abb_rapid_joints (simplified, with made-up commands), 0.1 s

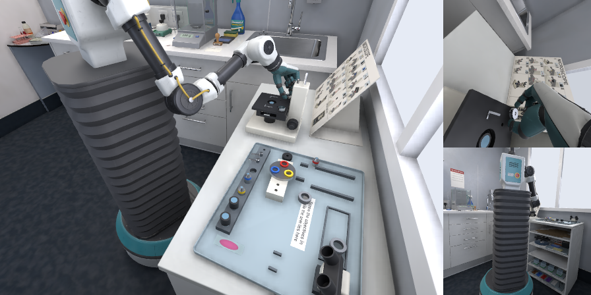R joints 8 23 103 3 -71 -11, 486 -413 956, 5 -43 -90, 99 12 -1, 16, tips 15 25 124, 15 68 125, 6 43 72, -10 40 62, -22 39 58. Torso joints 449. Base. Camera -227 -880 1382, 48 60 -65, 77 -64 -3
MoveAbsJ [8.0,22.5,103.0,3.3,-71.1,-10.6], v10, fine, tool0;
g_MoveTo 15.6;
Set_thumb [14.9,25.2,124.4];
Set_index [15.5,68.5,125.4];
Set_middle [6.1,43.2,72.5];
Set_ring [-9.9,40.5,62.4];
Set_little [-21.7,39.0,57.8];
Set_torso [448.8];
Set_base [0.0,0.0,0.0];

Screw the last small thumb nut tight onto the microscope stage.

MoveAbsJ [3.3,34.8,105.9,29.0,-63.5,-27.7], v1500, fine, tool0;
g_MoveTo 15.2;
Set_thumb [15.3,25.3,124.4];
Set_index [15.4,68.4,125.3];
Set_middle [6.1,43.2,74.5];
Set_ring [-9.9,40.5,64.4];
Set_little [-21.6,38.8,58.4];
Set_base [0.1,0.2,0.0];
